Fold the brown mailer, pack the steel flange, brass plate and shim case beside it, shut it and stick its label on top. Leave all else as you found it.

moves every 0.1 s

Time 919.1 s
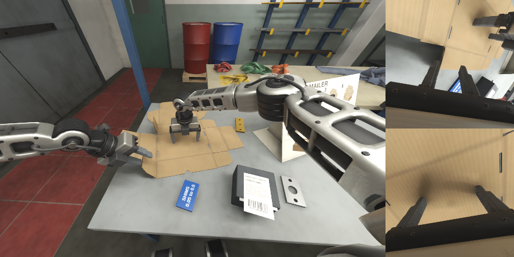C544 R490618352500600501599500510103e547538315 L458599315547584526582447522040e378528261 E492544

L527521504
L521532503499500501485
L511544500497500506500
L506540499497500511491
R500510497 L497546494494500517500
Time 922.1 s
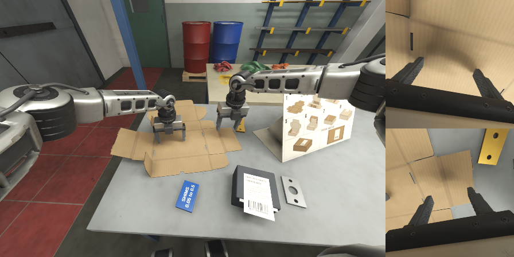C544 R539603355496600499599504512072e589527305 L474616349500600499599500513104e430536297 E492544

R529533503 L499508501
R515522502500500500500
R505507501
hold
hold
hold
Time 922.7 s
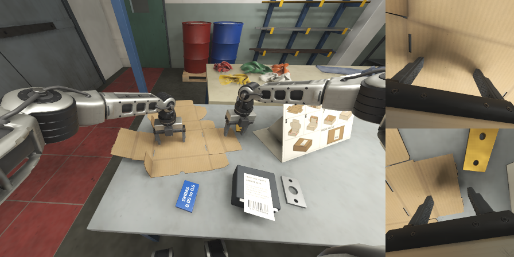C544 R547612356495600499599505513072e592531304 L473618349500600500599500513104e430537298 E492544

hold
R499501501
hold
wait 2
R498509500
R497517500500499501500
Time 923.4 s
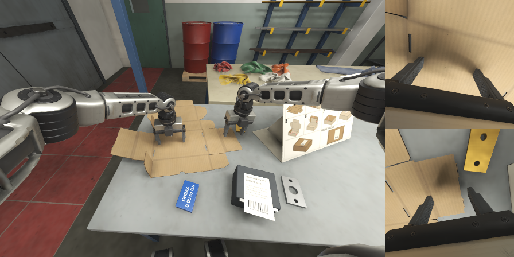C544 R546613356495600499599505513072e591532304 L473618349500600500599500513104e430537298 E492544

R496518500
R495513500
R493506500
R492502499 L498503500
R486502498 L492503499
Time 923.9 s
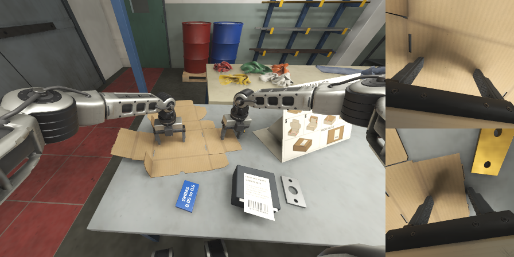C544 R544618356495600499599505513072e589535305 L473618349500600500599500513104e430537298 E492544

R481502497500500501497 L484503498
R476502497 L478503497
R478501497 L480503497
R485501497 L488505498
L496507499
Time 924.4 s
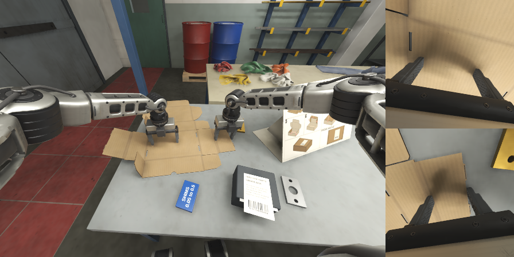C544 R536618355496600500599504513070e584535308 L465618348500600500599500513104e423536296 E492544

R495501499 L500508499
R492500499499500502500
R491493498498500509500
R490485498497500517500
R492479499497500520500
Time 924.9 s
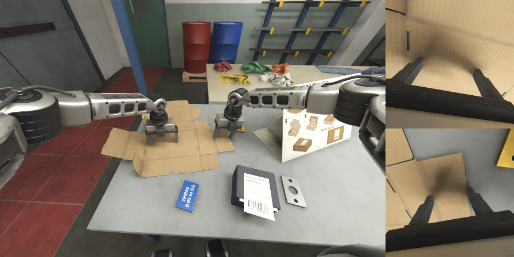C544 R534615354485599498598515512070e588536306 L465618349500600500599500513104e423536296 E492544

R491477499498499520500
R488476499498499519500e516499490
R485477499498499516496 L501508499
R481478498498500511500
R478480497499500507493
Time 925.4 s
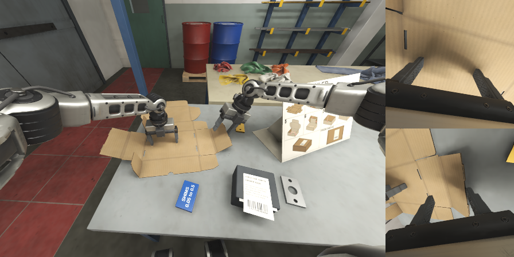C544 R530603354460591495591541512067e595535302 L465618349500600500599500513104e423537296 E492544

R475480497499499502500
R473480496500499499489
R472479496500500497500
R473478497500500496500
R471481497
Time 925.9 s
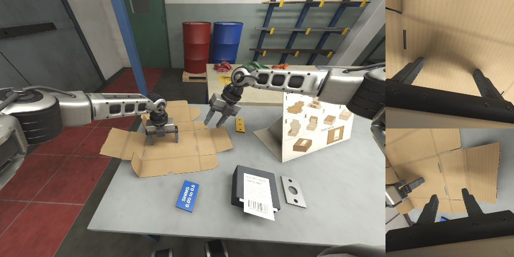C544 R517592352462592495592538512050e589530306 L465618349500600500599500513104e423537296 E492544

R475485498500500499510
R501492501501500496500
R527498507501500493506e508491495
R533503522503501493500e503493498
R522506536506501493497
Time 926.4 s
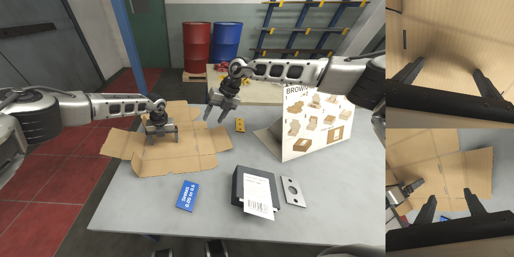C544 R520588355470595498595530512058e587525307 L465618349500600500599500513104e423537296 E492544

R507513543508501493500
R496521542508501493500
R490528537508502493500
R488533532508502493495
R489539524509501493500
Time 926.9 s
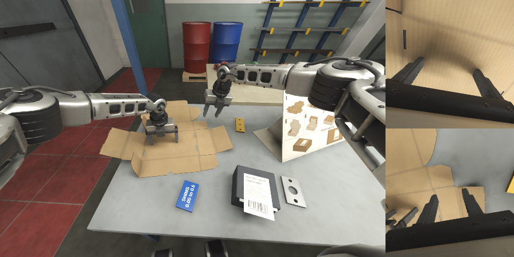C544 R519599375482598512598516513050e571531313 L465618349500600500599500513104e423536296 E492544

R492540516508501494500
R495527508505501496500
R498511503
hold
hold
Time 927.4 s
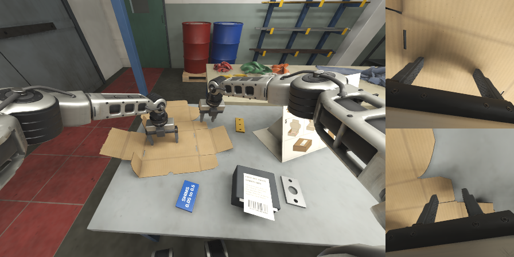C544 R517610379489597519599509513050e564536314 L465618349500600500599500513104e423536296 E492544

R499501501
hold
R496507500
R490519499500501500500
R488524499500502500500
R492518500
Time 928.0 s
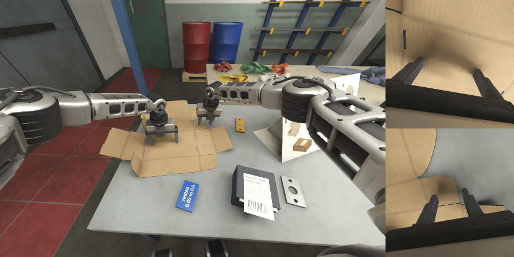C544 R513616379489597519599509512050e561539314 L465618349500600500599500513104e423536296 E492544

R493508501
R490502500
R489498499500500504500
R492491499499500511500
R491486499498499515500 L500508499
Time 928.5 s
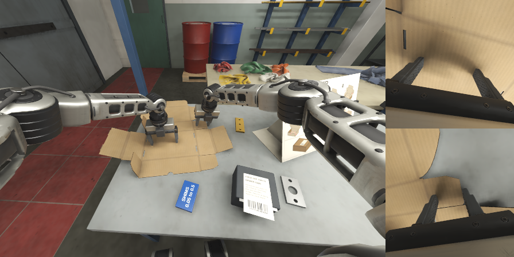C544 R511616379484597520598514511051e561540314 L465618349500600500599500513104e423536296 E492544

R490485499498499514500
R491488499498499513500
R492489498498500513500
R492490498498501512500
R492490499497501512500 L502508499
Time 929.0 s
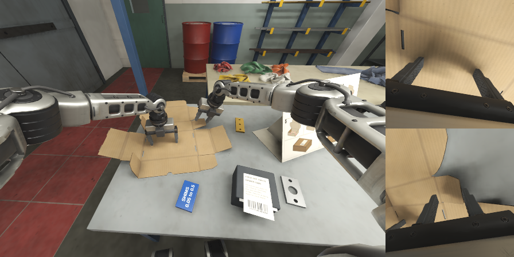C544 R509609379464592518593535510051e569541312 L465618349500600500599500513104e423536296 E492544

R491491499497502512500
R490491499497503511500
R486490498496504511500
R482489498495504511500
R476491497495504509500
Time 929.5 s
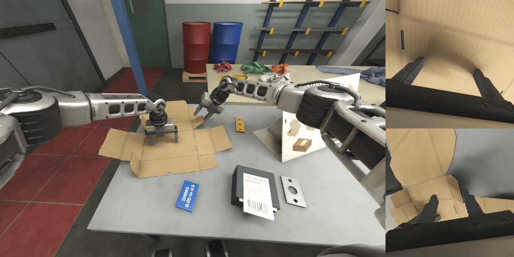C544 R506602379449585516586551502051e572542312 L465618349500600500599500513104e423537296 E492544

R470496497496504505500
R466503496497503502490
R465512494498501499500e476500505 L500508500
R468522494499500498474
R477532495 L500508500
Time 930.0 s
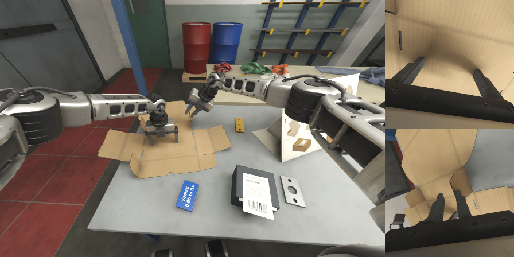C544 R492600378449585516585552497024e564540314 L465618349500600501599500513104e424537297 E492544

R486530498500500498484 L501508500
R490522499501500494500
R491531497500500489479
R493539495499498485500
R500539494498499486500
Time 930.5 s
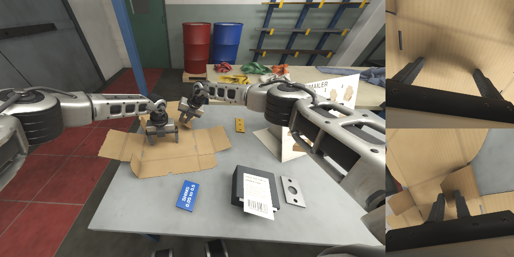C544 R485610376461591515592539502011e551542314 L466618349500600501599500513103e424537297 E492544

R508529498
R503500501500500498500
R503489501500497496500
R503478501501494494500
R501470500501494494500
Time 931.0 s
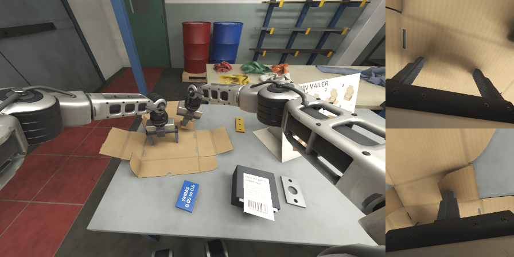C544 R487611374471595513596529505000e548541314 L465618348500600500599500513104e423537296 E492544

R505473492501495495500
R513477480501498496500
R521482469501499497510
R524487462501500497506e543471496
R526492459501500497507e540474493
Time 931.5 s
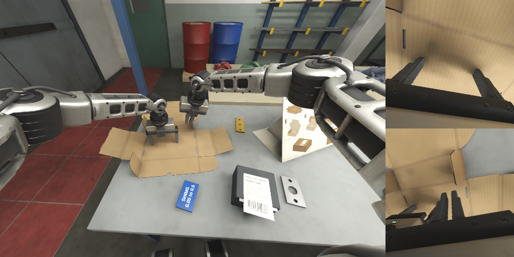C544 R494599362477596515597521510002e563527314 L465618349500600500599500513104e423537296 E492544

R528496458501500497500e539480490
R529500457501500496520
R529503457500500496500
R528507458500500496514
R529512459501500496500
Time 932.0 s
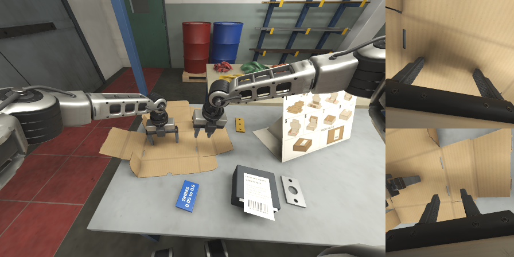C544 R509599339484597517598515511045e582519308 L466618349500600500599500513104e424536296 E492544

R527518462501500496505
R524527467501500497500
R519530475501500497500
R510519487
R503506496
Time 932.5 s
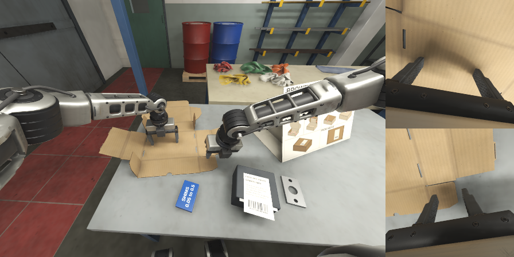C544 R520610324489597520599509511050e590523304 L465618349500600500599500513104e423536296 E492544

hold
hold
hold
hold
R500501502
hold
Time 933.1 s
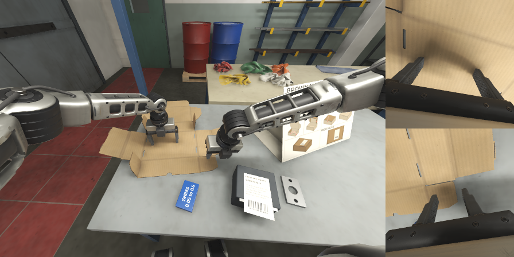C544 R521610324489597520599509511050e590523304 L466618349500600500599500513104e424536296 E492544

R500501502
hold
hold
R496513497500501500500
R492524493500502500500e485510509
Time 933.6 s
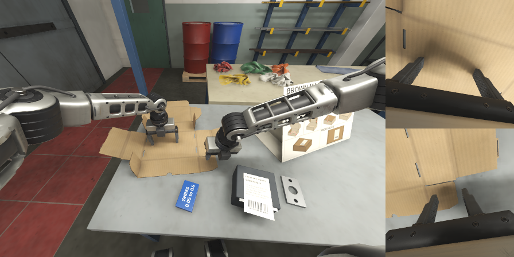C544 R520614323489597520599509510050e589524305 L466618349500600500599500513104e423536296 E492544

R493522494e486509508
R494512498500501500500e493509504
R492505500e492505504
R489501500499500501500e494503503
R490495501499500507500e507500496 Le502503500
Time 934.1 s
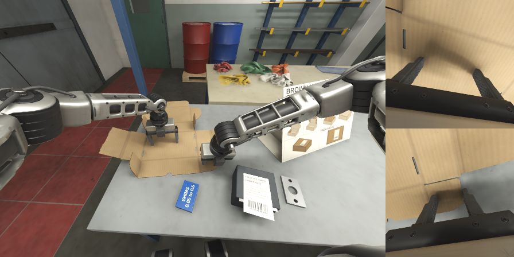C544 R517617322490598520599508508051e584527308 L465617349500600500599500513104e423536296 E492544

R492487501499499515500
R493485502499499516500 L499508499
R495487501500500514500
R495487502500500512500 L500508499
R495487502499500512500
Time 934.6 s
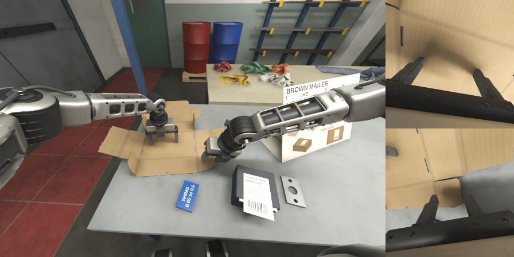C544 R515611322468593518595531508051e595528302 L465618349500600500599500513104e423536296 E492544

R494488502499501512500
R493489502499502512500
R492489502498502511500
R492489501497503511500
R489488501497504510500
